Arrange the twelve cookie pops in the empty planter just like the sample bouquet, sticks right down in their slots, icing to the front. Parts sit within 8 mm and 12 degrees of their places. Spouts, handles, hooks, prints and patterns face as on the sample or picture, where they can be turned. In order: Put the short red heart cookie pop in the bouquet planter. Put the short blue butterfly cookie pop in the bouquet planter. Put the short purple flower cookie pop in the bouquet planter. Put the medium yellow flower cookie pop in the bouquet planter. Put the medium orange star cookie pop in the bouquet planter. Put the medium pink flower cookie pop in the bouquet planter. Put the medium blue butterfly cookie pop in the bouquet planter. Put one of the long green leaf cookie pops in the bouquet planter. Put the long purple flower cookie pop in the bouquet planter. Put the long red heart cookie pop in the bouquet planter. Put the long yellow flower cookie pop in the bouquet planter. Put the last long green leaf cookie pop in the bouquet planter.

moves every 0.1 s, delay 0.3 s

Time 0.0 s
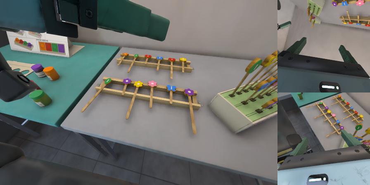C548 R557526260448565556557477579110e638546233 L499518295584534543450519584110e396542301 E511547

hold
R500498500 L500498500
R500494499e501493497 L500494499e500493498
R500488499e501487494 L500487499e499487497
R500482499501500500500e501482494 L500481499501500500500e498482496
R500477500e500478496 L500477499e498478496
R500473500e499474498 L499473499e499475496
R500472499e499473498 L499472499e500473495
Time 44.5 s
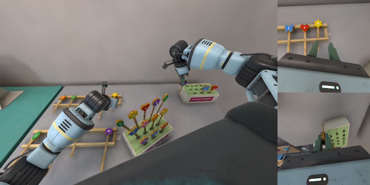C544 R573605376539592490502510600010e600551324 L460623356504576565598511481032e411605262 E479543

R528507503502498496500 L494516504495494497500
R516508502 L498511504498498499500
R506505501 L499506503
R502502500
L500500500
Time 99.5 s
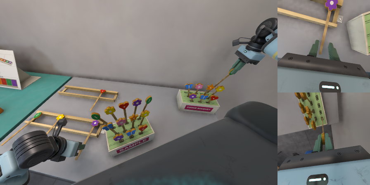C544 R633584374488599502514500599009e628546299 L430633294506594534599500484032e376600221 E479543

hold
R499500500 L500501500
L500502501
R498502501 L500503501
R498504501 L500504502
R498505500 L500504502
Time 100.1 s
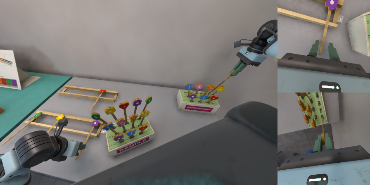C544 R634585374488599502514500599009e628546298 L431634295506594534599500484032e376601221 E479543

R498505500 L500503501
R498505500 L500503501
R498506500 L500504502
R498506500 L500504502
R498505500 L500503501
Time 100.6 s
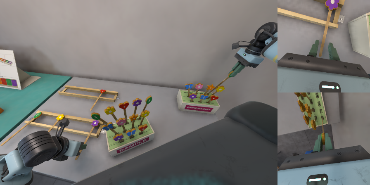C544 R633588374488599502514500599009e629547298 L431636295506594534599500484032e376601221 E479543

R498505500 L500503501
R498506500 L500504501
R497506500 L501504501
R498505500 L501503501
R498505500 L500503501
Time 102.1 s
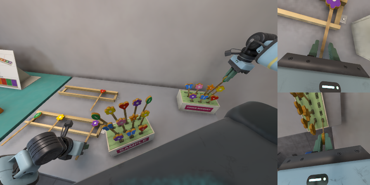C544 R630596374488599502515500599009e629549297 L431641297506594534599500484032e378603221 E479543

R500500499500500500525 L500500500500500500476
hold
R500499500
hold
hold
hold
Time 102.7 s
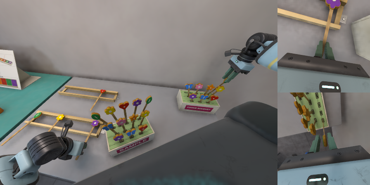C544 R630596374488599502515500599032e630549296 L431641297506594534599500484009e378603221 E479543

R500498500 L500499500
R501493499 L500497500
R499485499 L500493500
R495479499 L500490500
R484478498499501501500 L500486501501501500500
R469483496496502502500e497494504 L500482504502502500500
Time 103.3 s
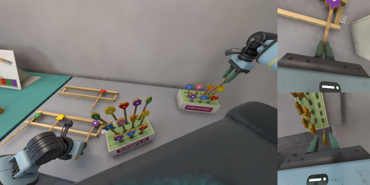C544 R630595374488599502514500599034e629549297 L431641297506594534599500484009e378603221 E479543

R456490495494504503500e496493505 L500478508503504499500
R448495495494505504500 L502475514506507498500
R446499494493506504500 L503475518508509498500
R445499493493506504500 L503474522509510498500
R444499494493506505500 L503475524508511497500
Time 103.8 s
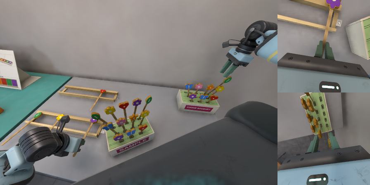C544 R617586373486599498518504598034e628546298 L431632300507593536598500480009e377601224 E479543

R444497494493506505500 L503476526509511497500
R445496494493506505500 L504476526509510498500
R445493493493506505500e487492514 L505477525509510498500
R446491493493506504500 L506477526509510497500e500492512
R447488494493506504500 L506478526509510497500e501493513
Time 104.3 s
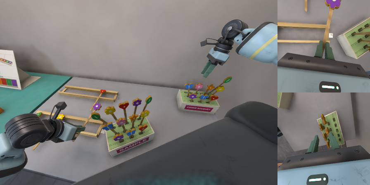C544 R584584369477596487529520594034e622544306 L433618313521585549592500460009e375596230 E479543

R446484494493506505500 L507477526509511498500
R447483493493506505500 L509479525509511498500
R449479493493506504500 L510476525509510497500
R450477493493506504500 L511477523509510497500
R451475494493507504500 L511478523509510497500
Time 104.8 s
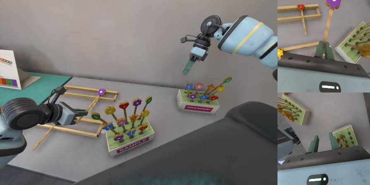C544 R555578365468592477537534586034e613539315 L437605327535575556582504443009e377593238 E479543

R452473494493507505500e476486513 L513478523509510498500
R452471493493506505500 L514478522509510498500
R453470493494506504500 L515477522509510497500
R454469493494506504500 L516478521509510497500
R455468494493506505500 L517478520509510498500
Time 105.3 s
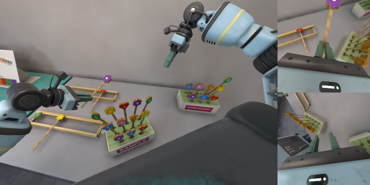C544 R530566362459586471544547577034e602535321 L442594338548564559571510430009e380591245 E479543

R455467494493506505500 L517478519509510498500
R456467494493506504500 L517479518509510498500
R456467493493506504500e469483504 L516481516508509498500
R456467493494506504500 L515483513506507498500
R460469494495506504500 L513486509504505498500
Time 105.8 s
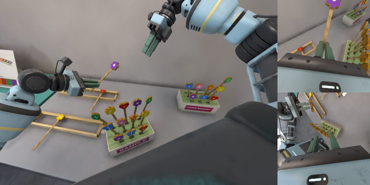C544 R505549358449579465548559565034e586528327 L451582349563552558557520420009e386589256 E479543

R466473494495505503500 L510488506503503499500
R474482496497503502500 L507492504
R483490497499501502500 L505495502
R491496498 L503498501500500500500
hold
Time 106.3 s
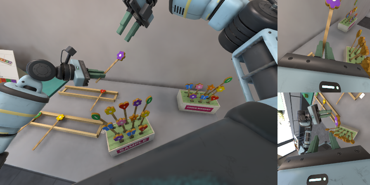C544 R483532355441571462550569552034e570520328 L459573356571544555547527416009e393586263 E479543

R500500500500500500500
hold
hold
R502503503 L498497497
R504507506 L496493495
R506512508 L493490492
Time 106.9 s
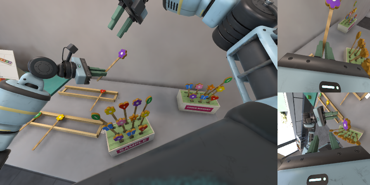C544 R478529354439570462549571551034e566519328 L460572356571544555547527416009e393585265 E479543

R506515509 L492487490
R505517509 L492486489
R501518506 L493488490
R494520500 L495493494
R488521494 L497496497
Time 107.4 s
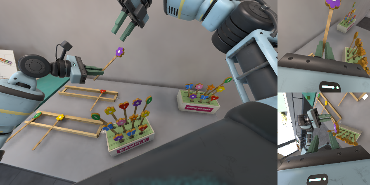C544 R480535357439570462549571551034e567522329 L457567352571544555547527416009e390583263 E479543

R487518493
R490512494500500500475
R494506496
hold
hold
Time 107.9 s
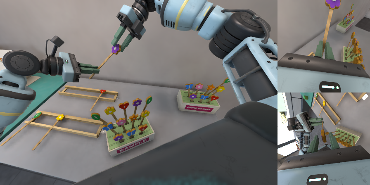C544 R476544357439570462549570551034e568526331 L455564350571544555547527416009e388583262 E479543

hold
hold
hold
hold
L500500500500500500512
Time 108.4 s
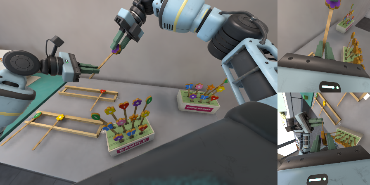C544 R475546356439570462549570551014e567527331 L455564350571544555547527416009e388583262 E479543

hold
hold
hold
R501500500 L500499500500500500511
R504498502 L499499499
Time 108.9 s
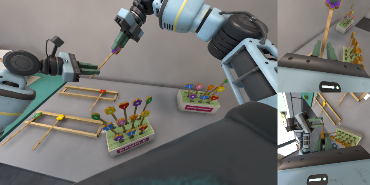C544 R475546356439570462549571551010e567527331 L455564350571544554547527416021e388583262 E479543

R509496504 L497499497
R519500507501499499500 L493499495
R529508509503497497500e514499498 L489499494
R538517511505494495500 L487503494499498500500
R545523512507492494500 L485508495498497501500
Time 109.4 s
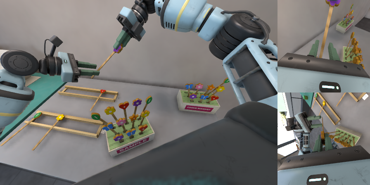C544 R479545357440570462550570552010e570527331 L454563349571544555547527416032e387583261 E479543

R548528513508491493500 L484515498496494501500
R548528512508491492500 L485519501494491500500
R549527512508491492500 L486525504493489501500
R549526512508491492500 L486530505492489501500
R550525513508491492500e520503494 L487532506492488501500
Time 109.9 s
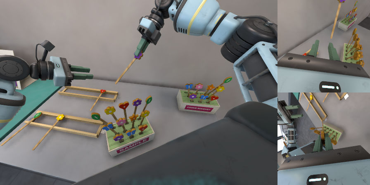C544 R503558364454581464548557567010e581530329 L446569347566548558555523419032e383584255 E479543

R550523513508491493500 L487533507492487501500
R550520512508491493500 L488533508492487501500
R552519512508491492500 L488532508492487501500
R553517513508491492500 L489533508491487502500
R553514514508491493500 L489533508491487502500
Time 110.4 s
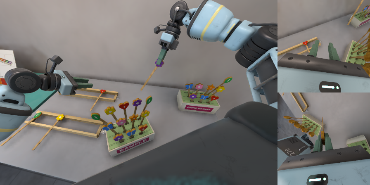C544 R528570370469590470543541581010e590532326 L439584350552557563570514430032e383588252 E479543

R553510514508491493500 L489532508492487501500
R555507513508491492500e518499488 L488532507492487501500
R555503512509491492500 L488533507491487501500
R555501511509491493500 L488532507492487501500
R555502509508491493500 L488533507492487501500
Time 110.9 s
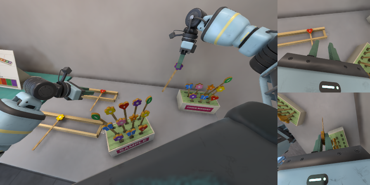C544 R557577377486597480532523592010e601535322 L433602355535568564585506448032e385591252 E479543

R555500508508491492500 L489532508492488502500
R555499505507492493500 L489531507492488502500
R555500501506493494500 L490530506492488501500
R554503495 L492527506493490501500
R550505490 L495522506495492501500
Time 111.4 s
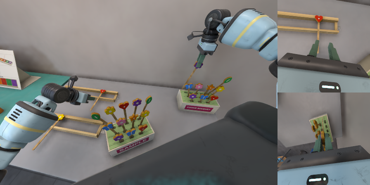C544 R587578382501600495517505598010e612537315 L427620359518579559595501469032e390594255 E479543

R542507488 L497517505497495501500
R533508488 L498514504
R521507490 L499509504500499500500
R511506494500500499500 L500505503
R505503497
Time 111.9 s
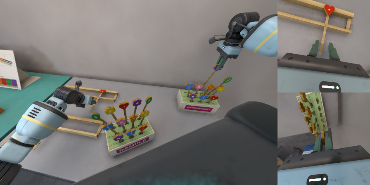C544 R615581378505600499513501599010e624542304 L423633363509584553599500483032e396596260 E479543

hold
R500500500 L500500500
hold
L500501500
R498502502 L500504502
R497505503 L501507504
R497509502 L501508505
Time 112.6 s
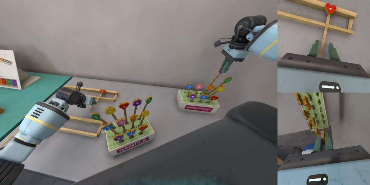C544 R618582376505600499513500599010e625543302 L423634363509584553599500484032e397597260 E479543

R498511501 L501508505
R498515500 L501507504
R497518500 L501507504
R497518500 L501506504
R497516500 L501505504
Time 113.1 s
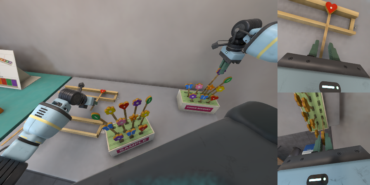C544 R617587377505600499513501599010e625544302 L424638366509584553599500484032e400597261 E479543

R498512500 L500504503
R498507500 L500503502
R499503500 L500502501
hold
hold
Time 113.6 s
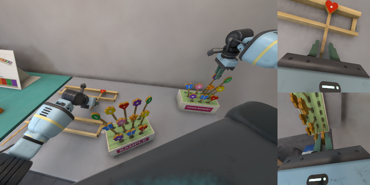C544 R616595377506600499513500599010e626546302 L424641367509584553599500484032e402598263 E479543

hold
R500500500500500500524 L500500500500500500477
hold
hold
hold
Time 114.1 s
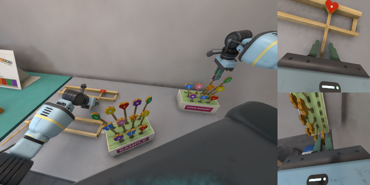C544 R615595377506600499513500599018e626546302 L424642368509584553599500484022e402598263 E479543

R500497500 L500499500
R499493500e500495500 L500497499e496497500
R496486500 L500494498
R492478499 L499491497
R482476498499501501500 L500486497501501500500
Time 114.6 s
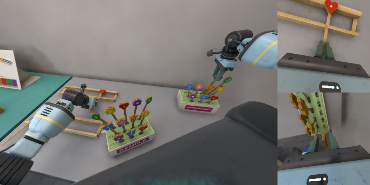C544 R615594377506600499513500599034e626545301 L424641367509584553599500484009e401597263 E479543

R468481496497503503500 L502481496502503499500
R457488494495505505500 L503480496503505499500
R450493492494507506500 L505480497505507499500
R446496492493508506500e487492513 L507478498507509498500
R446498491493508506500e486491514 L509476497509510497500
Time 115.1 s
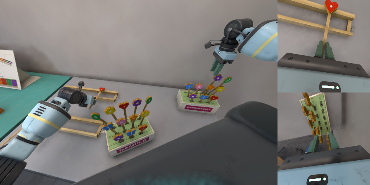C544 R605584375503600496516504599034e624542304 L425634366511583555598500481009e398596261 E479543

R446496491493507506500 L512475497509511497500
R446494491493507506500 L513474497510511497500
R446493492493508507500 L514473497510512497500
R447491492493508507500 L515474497509512497500
R448487492493507506500 L515473497510512497500
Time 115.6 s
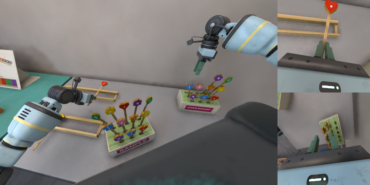C544 R576582370491598484528518594034e617538310 L430621364525573563593500464009e393596257 E479543

R448484492494507506500e480490512 L515474497510511497500
R449482492494507506500 L516475496510511497500
R451478492493508507500 L516473496510512497500
R452477492493508507500 L516476496509512498500
R452474492494507506500 L516474497510512498500
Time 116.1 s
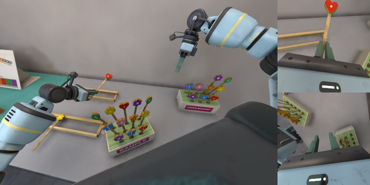C544 R544574366476593474539534585034e604534320 L439605362545558569582505443009e390595254 E479543

R453472492493507506500 L517473496510512497500
R454470492493508506500e477488507 L516474495509511497500
R455469493494508506500e477485505 L517475496510511497500
R456468493494507506500 L517474496510512497500
R457467493493507507500 L516476496509512497500
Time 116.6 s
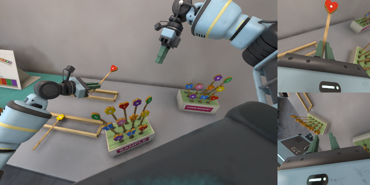C544 R518560362461586466547550573034e591529325 L447591359562543566568513428009e390595255 E479543

R457467493493507507500 L515477496509511497500
R458466493494508506500 L515479496508510498500
R458466492494508506500 L513481497507508498500
R462469493494506506500 L510483498505506498500
R468475495495505504500 L509487498503504499500
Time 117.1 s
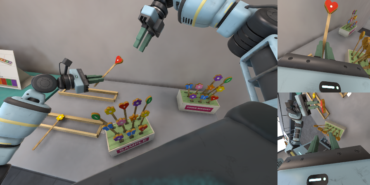C544 R494542358447577463550563560034e577522328 L456578357577529557552523418009e393594258 E479543

R476482496497504503500 L507490499
R484490496 L505494500
R492496498 L503497500
hold
R500500500
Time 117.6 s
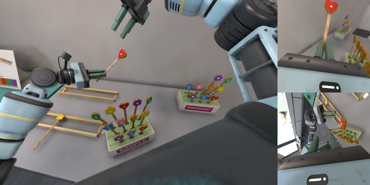C544 R478530355440570462550570551034e566518328 L460572356581524553547527416009e395593261 E479543

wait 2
R500500500
hold
R501503502 L498497498
R503507505 L496494495e493496497
R506512508 L493490492
R507515509e504504502 L492488490
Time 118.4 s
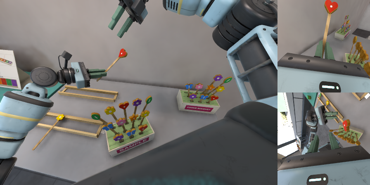C544 R478530355439570462550570551034e566518328 L460571356581524553547527416009e394593261 E479543

R505517509 L492487490
R501517506 L493488491
R494521500 L495492494
R487521494 L498496497
R486518492 L499498499
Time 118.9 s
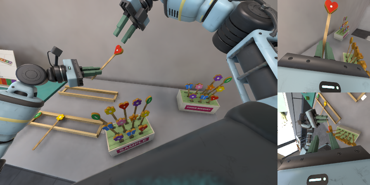C544 R480537359439570462550571551034e567521329 L457565352581525553547527416009e390590259 E479543

R489513493500500500475
R495507496
hold
hold
L500501500500500500512
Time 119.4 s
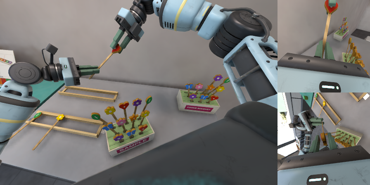C544 R475546356439570462550571551019e567525330 L456564350581524553547527416009e389589258 E479543

hold
hold
hold
R500499500 L499500499500500500511
R504497502 L496500498
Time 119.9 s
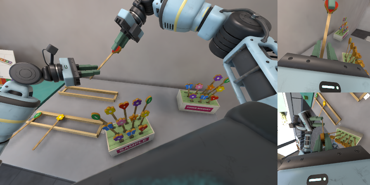C544 R475546356439570462550571550009e567525330 L456564350581524553547527416021e389590258 E479543

R509496504 L492500495
R520502508502498498500 L485503491499499501500
R531510510503495496500 L478507488497497501500
R541520511505492493500 L471514484494493502500
R547527512507490490500 L466522481490490503500
